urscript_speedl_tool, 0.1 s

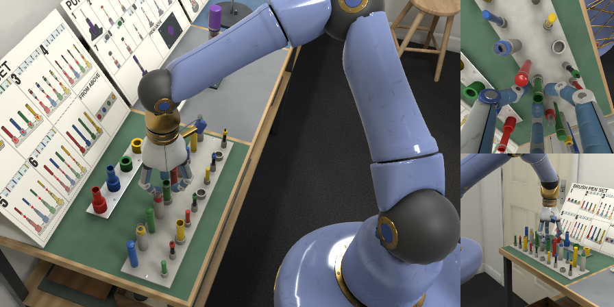R -81 730 547, 0 100 0, 21 0 -98, 26, tips 0 -21 147, 18 11 146, -18 11 147. Base. Camera 801, 6 75 66, 100 -7 0

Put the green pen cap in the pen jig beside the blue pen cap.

speedl(in_tool([0.006, 0.003, 0.006, 0.00, 0.00, 0.00]), a=5)
rq_move(223)
set_thumb([0.000, 0.025, 0.000])
set_index([-0.015, -0.011, 0.005])
set_middle([0.025, -0.015, 0.000])
set_base([0.000, 0.000, 0.00])
